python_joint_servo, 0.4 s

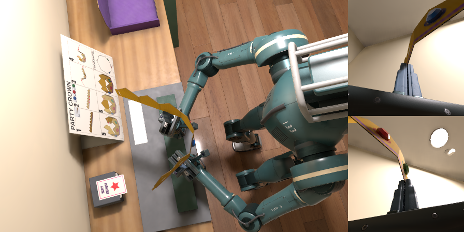R joints 48 19 -75 76 -121 -100 94, 482 -98 318, 10 -7 99, -55 -84 0, 1. L joints 42 18 -68 83 -118 -94 93, 483 99 320, 25 18 95, 52 -85 2, 0. Torso joints 395. Base. Camera 474 257 1379, -1 -30 -95, -98 20 -5
right.servo_j([0.845, 0.336, -1.306, 1.318, -2.107, -1.742, 1.635])
right.gripper.move(0.001)
left.servo_j([0.730, 0.308, -1.186, 1.442, -2.053, -1.632, 1.622])
left.gripper.move(0.000)
torso.move(0.395)
base.move(0.000, 0.000, 0.000)

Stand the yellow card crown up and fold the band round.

right.servo_j([0.844, 0.335, -1.307, 1.315, -2.108, -1.744, 1.635])
right.gripper.move(0.026)
left.servo_j([0.730, 0.305, -1.185, 1.443, -2.050, -1.632, 1.622])
